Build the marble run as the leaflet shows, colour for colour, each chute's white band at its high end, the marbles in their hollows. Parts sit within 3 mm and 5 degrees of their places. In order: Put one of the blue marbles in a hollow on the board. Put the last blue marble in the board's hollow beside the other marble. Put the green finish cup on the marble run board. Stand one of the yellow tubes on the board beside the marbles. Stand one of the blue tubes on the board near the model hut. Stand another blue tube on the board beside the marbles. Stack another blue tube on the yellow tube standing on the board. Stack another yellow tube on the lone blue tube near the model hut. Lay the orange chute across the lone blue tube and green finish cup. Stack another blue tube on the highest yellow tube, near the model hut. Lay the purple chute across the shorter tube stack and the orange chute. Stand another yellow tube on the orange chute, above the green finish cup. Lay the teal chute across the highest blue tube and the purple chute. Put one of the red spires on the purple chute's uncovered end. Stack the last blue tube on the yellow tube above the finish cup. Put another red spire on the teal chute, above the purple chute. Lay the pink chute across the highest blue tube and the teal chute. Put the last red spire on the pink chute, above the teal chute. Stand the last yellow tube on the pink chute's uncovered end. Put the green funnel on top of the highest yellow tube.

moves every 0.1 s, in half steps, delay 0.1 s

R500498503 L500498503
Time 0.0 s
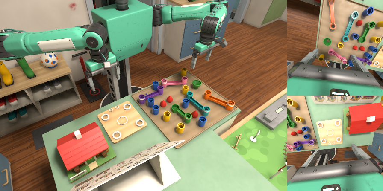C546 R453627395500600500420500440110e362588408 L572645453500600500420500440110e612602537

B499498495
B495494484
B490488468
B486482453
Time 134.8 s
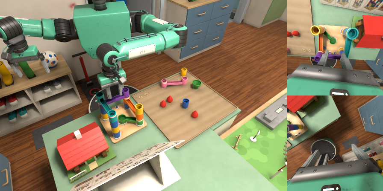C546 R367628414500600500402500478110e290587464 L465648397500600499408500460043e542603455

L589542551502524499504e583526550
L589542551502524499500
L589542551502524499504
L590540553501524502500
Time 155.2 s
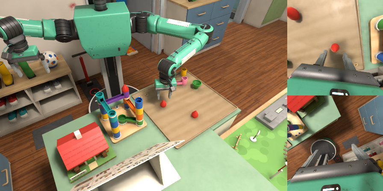C546 R367627414500600500402500478110e290588464 L522684426500600500400500492054e583622497

hold
hold
hold
L498498501
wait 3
L500518500500500500503
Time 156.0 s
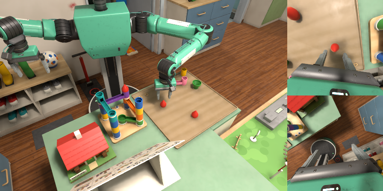C546 R367627414500600500402500478110e290588464 L522684426500600500400500492054e583622496

L500538500
L500556500
L501560502e495522494
L501546502e496514495
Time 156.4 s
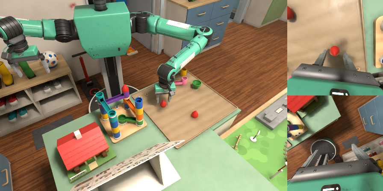C546 R367627414500600500402500478110e290588464 L522695425500600500400500492057e582627495

L501522502500500500470e498508497
L500508503e498506497
L500502503e499502498
Le499502498
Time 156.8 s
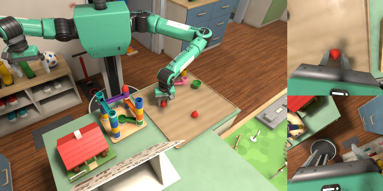C546 R367627414500600500402500478110e290587464 L522698425500600501400500492036e582627495

hold
hold
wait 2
L500482500
L498462501
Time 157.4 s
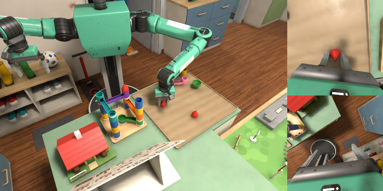C546 R367627414500600500402500478110e290587464 L522697425500600501400500492036e582627495

L486432498498502501500
Re504498499 L474412495e493464480
L457406490500506500500e482460463
Re502504496 L444410485502508499500e474462452
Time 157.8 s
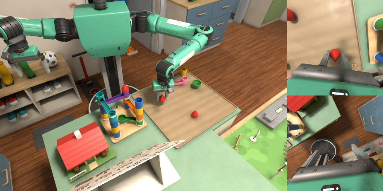C546 R367627414500600500402500478110e290587464 L517681424500600500400500494036e581621492

L431418482500508500500e464464442
L426424481500508500500
L423428481500508500500
L423430481500510500500
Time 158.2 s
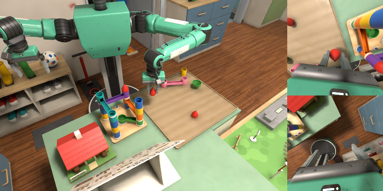C546 R367627414500600500402500478110e290588463 L502664420500600500400500500036e573613480

L422430479500510500500
L422432479498508501500
L422432479498508501500e440460447
L420434480500508500500e437458450
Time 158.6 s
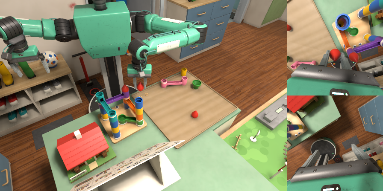C546 R367628414500600500402500478110e290588464 L485650415500600500400500507036e561606468

L417438480500508500500e427464447
L413446478500510500500e424470449
L409456476498510501500e421474452
L406464475498508501500e415476454
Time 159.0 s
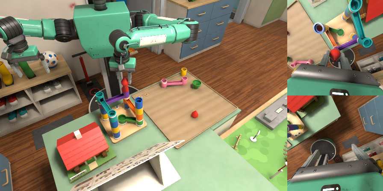C546 R367627414500600500402500478110e290588464 L466639410501600500401500514036e545598457

L404480475498508501500
L404494475498508501500
L412506476
L427514480498502501500
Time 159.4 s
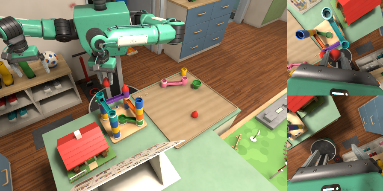C546 R367628414500600500402500478110e290588464 L446637404500600500402500518036e527596449

L454518489
L478516497
L493510500
hold
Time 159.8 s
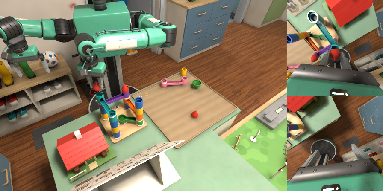C546 R367627414500600500402500478110e290587463 L439640402500600500402500519036e520598446

hold
hold
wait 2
L505498504
hold
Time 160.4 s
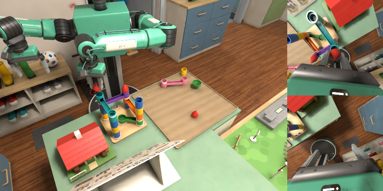C546 R367627414500600500402500478110e290588464 L439640402500600500402500519036e521598446

hold
hold
L501510504e496500498
L502520506
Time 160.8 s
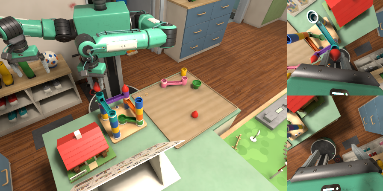C546 R367627414500600500402500478110e290587464 L439641403500600500402500519036e521598446

L504526505500502500500
L502526503
L501518502500500500500
hold
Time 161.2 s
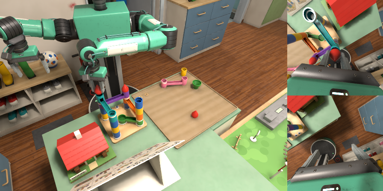C546 R367628414500600500402500478110e290587463 L439647403500600500402500519036e522601446

hold
hold
L501504502
L501508502
L501514502
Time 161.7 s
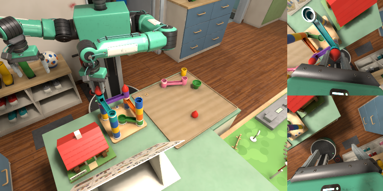C546 R367627414500600500402500478110e290587464 L439648403500600500402500519036e522602446

L502516503
L502514503
L502508503
L500504503
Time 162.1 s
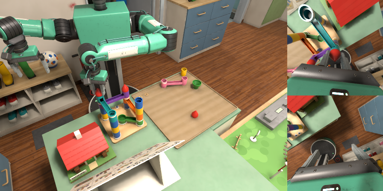C546 R367627414500600500402500478110e290587464 L439651403500600500402500519036e522603446

hold
hold
L501502502
L501502502500500500518
hold
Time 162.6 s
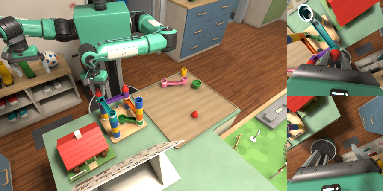C546 R367627414500600500402500478110e290588463 L439651403500600500402500519042e522603446

hold
hold
hold
hold
L502478503
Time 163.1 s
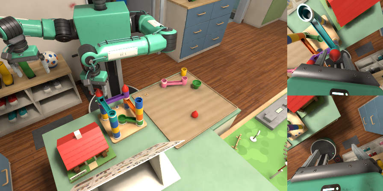C546 R367627414500600500402500478110e290587464 L439651403500600500402500519054e522603446

L504458505
L517436512500496500500e510468510
L536426525500488500500e530458520
L567434545500474500500
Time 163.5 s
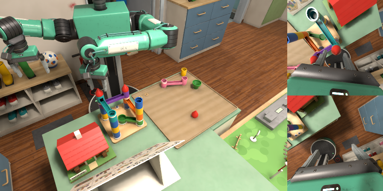C546 R367628414500600500402500478110e290587463 L443640405501600500401500515054e525597448

L591452561500462500500
L606474570500452500500
L611490574500444500500e609494565
L611504574500440500500e608498574
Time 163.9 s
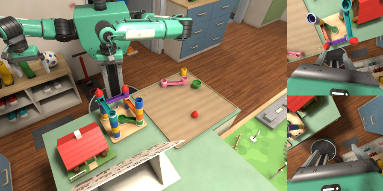C546 R367627414500600500402500478110e290587463 L460633417500600499401500488054e540594456

L609514575501440502496e603506580
L608526574503442500500
L607536572502442499493
L603548570502442499500
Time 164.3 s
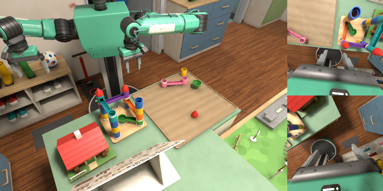C546 R367627414500600500402500478110e290588464 L486638433500600499418500443047e567596478

L601558567502440499500
L597564565500440500500
L594568565500442500497e565538609
L593570563500442500500
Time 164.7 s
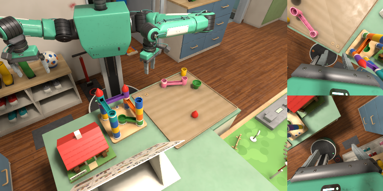C546 R367627414500600500402500478110e290588464 L504650445500600499446499416044e580603494

L593568563502442499500
L593568563502442499500
L594568562500444500500
L591570561500448500500
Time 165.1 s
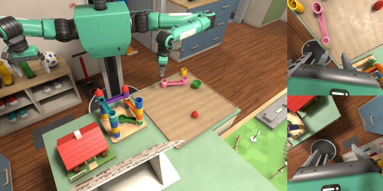C546 R367627414500600500402500478110e290588463 L527667459500600500491500400044e592614526

L586568561500456500500
L570562550502470499500
L555554539502484499500
L535540523
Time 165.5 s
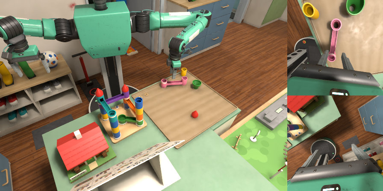C546 R367627414500600500402500478110e290588463 L542680470500600500514500401044e593620548

L520526513
L506512505
hold
hold
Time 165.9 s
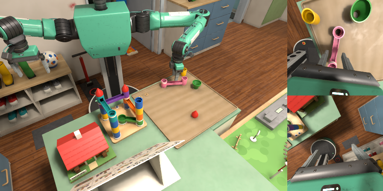C546 R367627414500600500402500478110e290588463 L545684471500600500515500401044e592621551

hold
hold
L498498501
L496498501
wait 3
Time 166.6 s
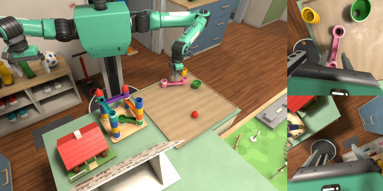C546 R367627414500600500402500478110e290588463 L544684471500600500515500401044e593621550

L500520503500498500500
L500542503
L501562502
L501566502
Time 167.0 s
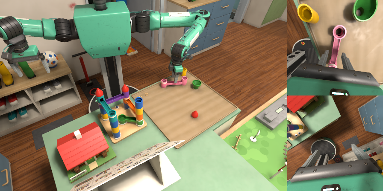C546 R367627414500600500402500478110e290588463 L544692471500600501516501401044e593622549

L500548503
L498522501497500500468
L498506501
L498502501
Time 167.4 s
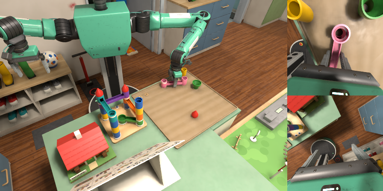C546 R367627414500600500402500478110e290588463 L544699471500600500516500401023e593623548

hold
hold
L498482501500500500490
L496458498500502500500
L486424485500512500500
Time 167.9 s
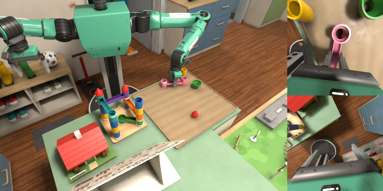C546 R367627414500600500402500478110e290588463 L544697471500600500516500401023e593622549

Re500498500 L474402469500526500500e503478458
L463404455500544500500
L457420447500556500500
L452436443502562499500
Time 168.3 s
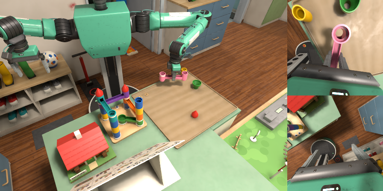C546 R367627414500600500402500478110e290587463 L538678464500600499492499400023e593618537

L451444442500562500500
L451446442500562500500
L451448442500562500500
L450448440500564500500e478472411
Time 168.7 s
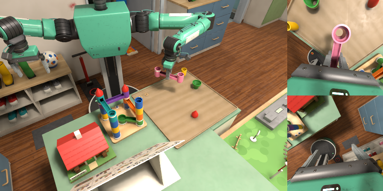C546 R367627414500600500402500478110e290587463 L528667451501600500448500415023e590613518

L450450440498564501500e472468416
L451450442498562501500e468468421
L451450442500562500500
L451448442500562500500
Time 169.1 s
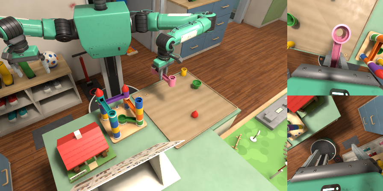C546 R367628414500600500402500478110e290588464 L518656438500600500415500447023e584606501

L451450442500562500500
L451452439500562500500
L449454439498564501500
L449460439498564501500e448478431
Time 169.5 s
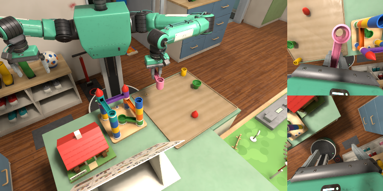C546 R367627414500600500402500478110e290588464 L507646425500600501400500491023e574602485

L447464437498562501500
L446468435499562498500
L447476433499562498500
L445482431498564501500
